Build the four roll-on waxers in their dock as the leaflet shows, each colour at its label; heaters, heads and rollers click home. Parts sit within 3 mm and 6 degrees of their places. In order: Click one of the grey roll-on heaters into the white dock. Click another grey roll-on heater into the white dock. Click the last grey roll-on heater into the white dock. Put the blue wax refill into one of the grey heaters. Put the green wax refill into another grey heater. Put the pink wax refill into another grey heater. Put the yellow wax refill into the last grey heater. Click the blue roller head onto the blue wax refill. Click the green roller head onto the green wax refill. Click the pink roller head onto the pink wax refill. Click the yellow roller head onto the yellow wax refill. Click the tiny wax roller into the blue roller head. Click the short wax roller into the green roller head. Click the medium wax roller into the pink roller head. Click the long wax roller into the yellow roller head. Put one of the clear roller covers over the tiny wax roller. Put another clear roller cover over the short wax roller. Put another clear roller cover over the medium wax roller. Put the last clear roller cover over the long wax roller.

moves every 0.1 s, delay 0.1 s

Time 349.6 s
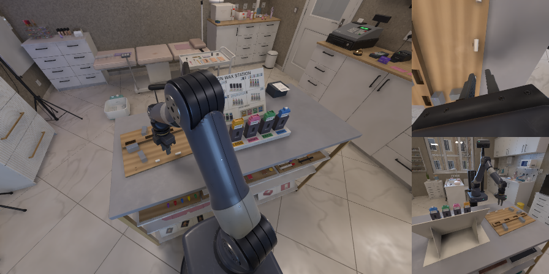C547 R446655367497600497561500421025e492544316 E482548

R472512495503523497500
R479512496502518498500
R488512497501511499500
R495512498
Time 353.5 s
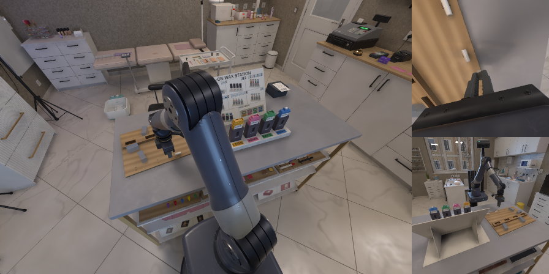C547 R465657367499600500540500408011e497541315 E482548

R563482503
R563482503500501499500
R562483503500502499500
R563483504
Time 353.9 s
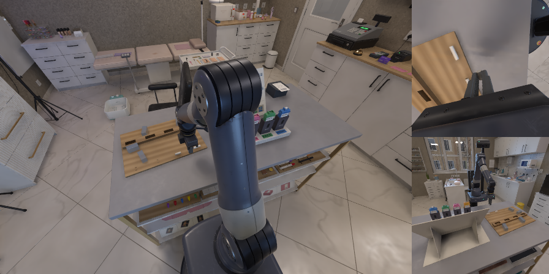C547 R488650368499600500539501408011e512534309 E482548

R562483504500501499500
R562482506500501499500
R562482508500501499500
R561483511500501499500
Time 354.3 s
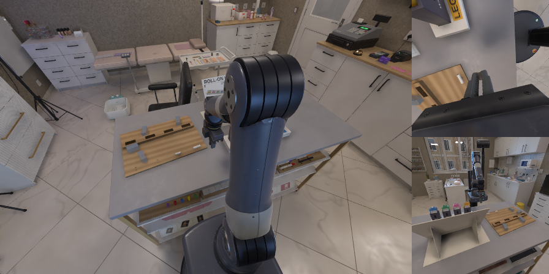C547 R514642370499600500537501407011e523531304 E482548

R560482513500501499500
R559482516500501499500
R558482519500501499500
R558482524500501499500
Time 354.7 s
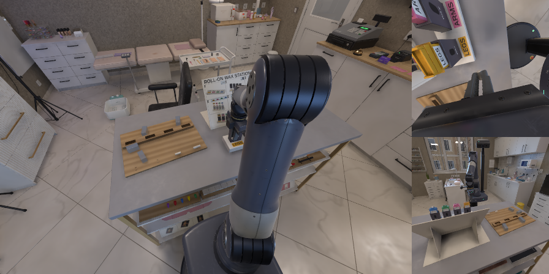C547 R543634378499600500535501406011e531531305 E482548

R555482527500501499500
R552483532500501499500
R549483537500501499500
R546484540500501499500
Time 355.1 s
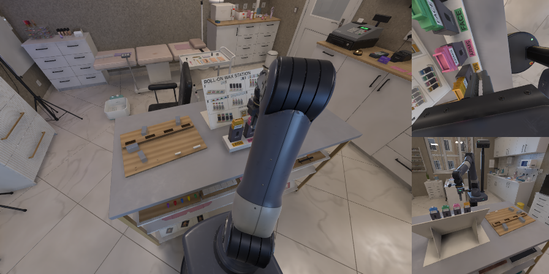C547 R565627392500600500534500406011e540536315 E482548

R544485541500502500500
R539487539
R535489535
R528493528501501499500
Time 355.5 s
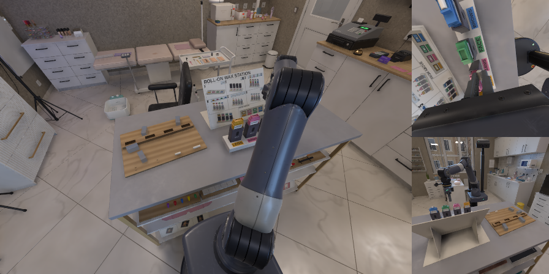C547 R580622407499600499533500405011e549549329 E482548

R523498523
R514504514
R506509505
R501506500
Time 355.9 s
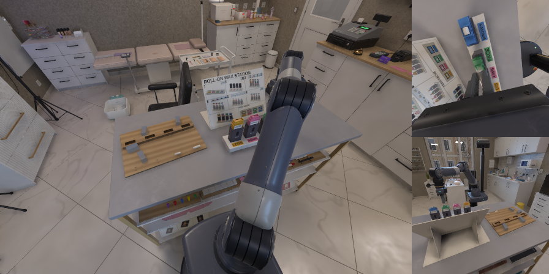C547 R587624413500600500532500405011e553556335 E482548

R499502499
hold
R499499499
hold
hold
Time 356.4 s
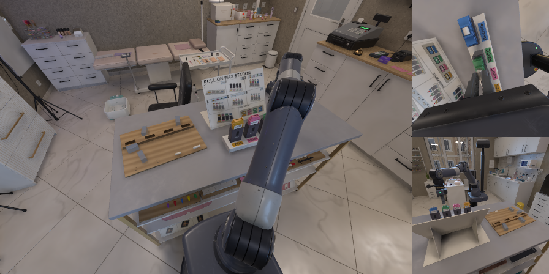C547 R587624413500600500532500405011e553556336 E482548

R499499499
R498499499
hold
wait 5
R500501498
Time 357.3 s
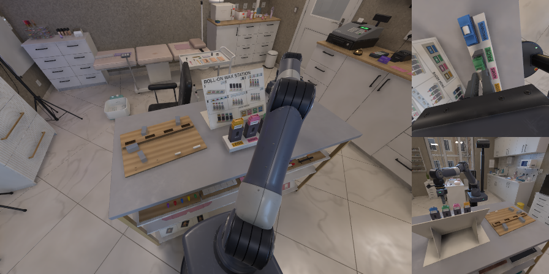C547 R586624413500600500532500405011e553556335 E482548

R499503498
R499504499
R499504500
R499505499
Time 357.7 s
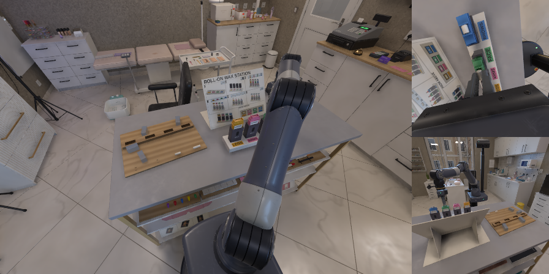C547 R586626413500600500532500405011e553556336 E482548

R499505499
R500505499
R500505499
R500505499
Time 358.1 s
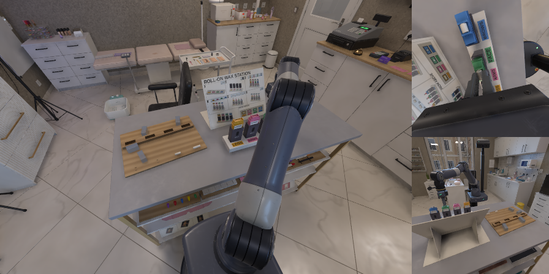C547 R586629413500600500532500405011e553557336 E482548

R500505499
R500505499
R500507499
R500510499
